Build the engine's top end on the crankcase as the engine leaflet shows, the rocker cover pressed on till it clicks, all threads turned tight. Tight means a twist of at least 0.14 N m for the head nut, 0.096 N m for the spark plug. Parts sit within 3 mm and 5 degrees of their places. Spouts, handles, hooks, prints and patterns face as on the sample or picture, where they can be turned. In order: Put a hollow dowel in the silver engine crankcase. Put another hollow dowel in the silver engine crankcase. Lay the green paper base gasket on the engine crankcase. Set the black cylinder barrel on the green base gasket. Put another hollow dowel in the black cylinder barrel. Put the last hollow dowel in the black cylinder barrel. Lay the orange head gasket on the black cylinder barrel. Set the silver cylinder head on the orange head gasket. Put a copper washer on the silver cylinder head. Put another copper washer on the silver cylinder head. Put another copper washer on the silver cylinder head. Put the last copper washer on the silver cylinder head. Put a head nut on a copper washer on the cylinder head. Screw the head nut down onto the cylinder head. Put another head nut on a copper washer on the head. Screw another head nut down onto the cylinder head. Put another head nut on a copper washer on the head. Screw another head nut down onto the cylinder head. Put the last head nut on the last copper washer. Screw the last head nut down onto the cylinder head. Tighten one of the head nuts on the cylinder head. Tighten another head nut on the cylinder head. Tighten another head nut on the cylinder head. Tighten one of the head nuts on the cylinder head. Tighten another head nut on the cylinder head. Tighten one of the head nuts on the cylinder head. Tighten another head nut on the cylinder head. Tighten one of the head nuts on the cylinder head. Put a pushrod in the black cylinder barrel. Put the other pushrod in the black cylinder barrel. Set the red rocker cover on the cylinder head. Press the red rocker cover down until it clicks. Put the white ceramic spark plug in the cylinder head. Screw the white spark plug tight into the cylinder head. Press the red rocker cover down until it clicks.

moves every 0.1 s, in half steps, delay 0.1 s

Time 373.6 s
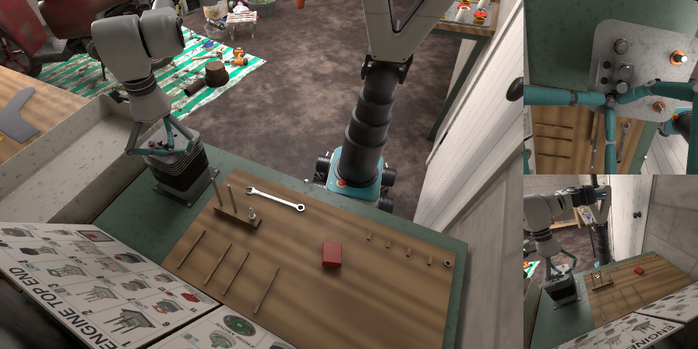C551 R435629367500600500574500567016t500486666i512507667m488507667e441567458

hold
R502496501499496502500t500502501i497499500m503499500
R502498501499500502500t500504501i495498500m505498500
R502498501500536500500t500505500
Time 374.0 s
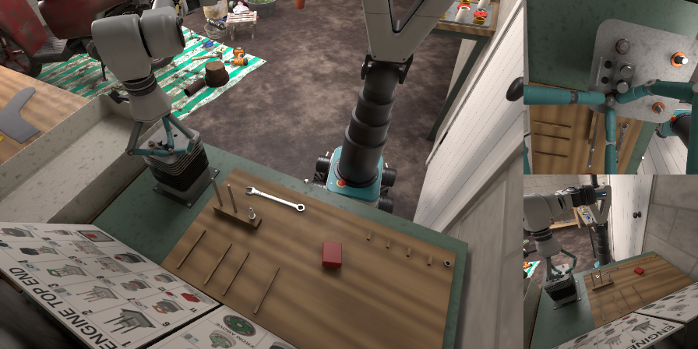C551 R435628367500600500573500569015t500486668i512507668m488507668e441567458

R503498499500580500500t500501499i499499499m501500499
R503498499500614500500t500505496i494496495m504497496
R503498499500628500500t500508494i489494493m508495494
R503496499500630500500t500509495i487494493m510494494
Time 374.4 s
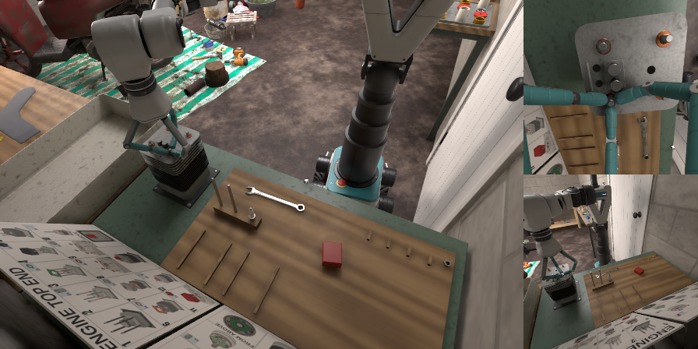C551 R435628367500600500595500533009t500489666i511506667m492505666e441567458

R503498499500624500500t500505497i490495494m508496495
R503498499500592500500t500501500i498498499m503500499e500498496
R503498499500550500500t500498501i502500500m500501500
R503498499500484500500t500497501i503500500m499502500
